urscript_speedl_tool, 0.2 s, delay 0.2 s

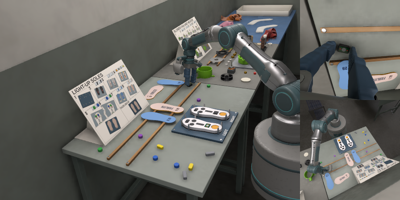R 159 770 1663, -10 99 -7, -72 -12 -68, 40. Base. Camera 1594, -5 46 89, 99 10 0

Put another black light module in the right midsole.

speedl(in_tool([0.000, 0.000, 0.000, 0.00, 0.00, 0.00]), a=5)
rq_move(142)
set_base([0.000, 0.000, 0.00])
